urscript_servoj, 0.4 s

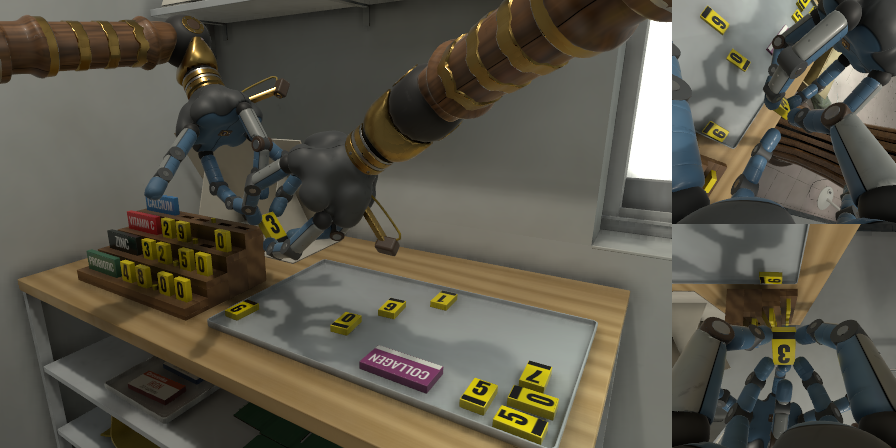R joints 78 43 -121 92 92 -37 -117, 553 -91 186, 21 77 -60, -57 59 57, 44, tips 0 -33 178, 31 0 178, 1 31 178, -31 -1 178. L joints 9 19 -31 78 47 -99 97, 564 -48 224, -31 -53 -79, -21 -77 60, 21, tips 0 20 178, 144 0 159, 0 -20 179, -146 0 157. Torso joints 691. Base. Camera -33 -386 377, 91 32 -28, 32 -95 -2
servoj([1.3636, 0.7478, -2.1200, 1.6018, 1.6023, -0.6496, -2.0506]) # right
rq_move(198) # right
set_thumb([0.000, -0.033, 0.178]) # right
set_index([0.031, 0.000, 0.178]) # right
set_middle([0.001, 0.031, 0.178]) # right
set_ring([-0.031, -0.001, 0.178]) # right
servoj([0.1560, 0.3298, -0.5398, 1.3654, 0.8286, -1.7287, 1.7014]) # left
rq_move(228) # left
set_thumb([0.000, 0.020, 0.178]) # left
set_index([0.144, 0.000, 0.159]) # left
set_middle([0.000, -0.020, 0.179]) # left
set_ring([-0.146, 0.000, 0.157]) # left
set_torso([0.691])
set_base([0.000, 0.000, 0.0000])

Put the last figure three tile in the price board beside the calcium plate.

servoj([1.3627, 0.7461, -2.1195, 1.5992, 1.6029, -0.6498, -2.0521]) # right
rq_move(217) # right
set_thumb([0.000, -0.029, 0.176]) # right
set_index([0.027, -0.004, 0.176]) # right
set_middle([-0.004, 0.025, 0.176]) # right
set_ring([-0.025, 0.003, 0.175]) # right
servoj([0.1511, 0.3291, -0.5402, 1.3598, 0.8255, -1.7218, 1.7072]) # left
set_index([0.146, 0.000, 0.157]) # left
set_middle([0.000, -0.021, 0.179]) # left
set_ring([-0.146, 0.000, 0.158]) # left
set_base([0.000, 0.000, 0.0002])
